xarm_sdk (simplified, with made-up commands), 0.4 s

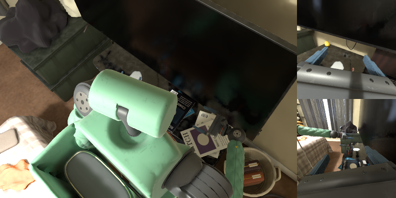R 446 28 848, -15 99 -7, 97 16 20, 110. L 419 554 766, 88 43 -20, 40 -90 -14, 110. Camera -67 -279 2219, 27 39 -88, 68 -73 -11
right.set_servo_cartesian([445.7, 27.8, 847.6, 108.7, -77.5, 170.3])
right.set_gripper_position(850)
left.set_servo_cartesian([418.7, 554.2, 765.7, -143.8, -75.9, -11.2])
left.set_gripper_position(850)

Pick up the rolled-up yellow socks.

right.set_servo_cartesian([446.0, 28.9, 847.3, 108.7, -77.5, 170.3])
left.set_servo_cartesian([434.1, 625.0, 754.7, -160.3, -70.0, 19.6])
